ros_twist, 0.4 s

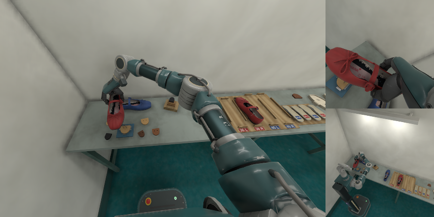R 566 215 182, -3 0 -100, -13 99 0, 54, tips 15 13 125, 24 83 125, 6 81 125, -10 42 56, -22 41 51. Base. Head -5 50. Camera 132 -7 617, 64 -6 -77, -9 -100 0

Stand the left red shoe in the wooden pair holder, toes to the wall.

twist: {linear: {x: -0.002, y: -0.034, z: -0.001}, angular: {x: 0.00, y: 0.00, z: -0.16}}
gripper: {position: 0.039}
thumb: {thumb_x: 0.000, thumb_y: 0.000, thumb_z: 0.000}
index: {index_x: 0.000, index_y: 0.000, index_z: 0.000}
middle: {middle_x: 0.000, middle_y: 0.000, middle_z: 0.000}
ring: {ring_x: 0.000, ring_y: 0.000, ring_z: 0.000}
little: {little_x: 0.000, little_y: 0.000, little_z: 0.000}
cmd_vel: {linear: {x: 0.000, y: -0.001}, angular: {z: -0.002}}
head: {pan: 0.00, tilt: 0.00}
